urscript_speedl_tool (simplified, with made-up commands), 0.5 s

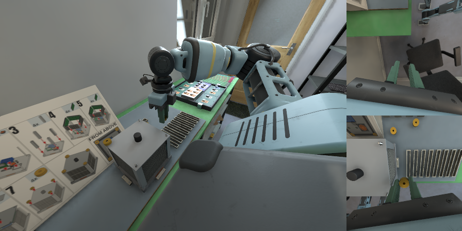R -37 291 357, 0 100 0, 38 0 93, 24. L -395 194 -276, 0 100 0, 65 0 -76, 26. Base. Head -55 38. Camera 1277, 0 62 79, 100 0 0

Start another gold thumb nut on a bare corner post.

right: speedl(in_tool([-0.065, -0.112, -0.027, -0.01, 0.00, -0.95]), a=5)
right: rq_move(254)
left: speedl(in_tool([0.000, 0.000, 0.000, 0.00, 0.00, 0.00]), a=5)
left: rq_move(195)
set_base([0.000, 0.000, 0.000])
set_head([0.00, 0.00])
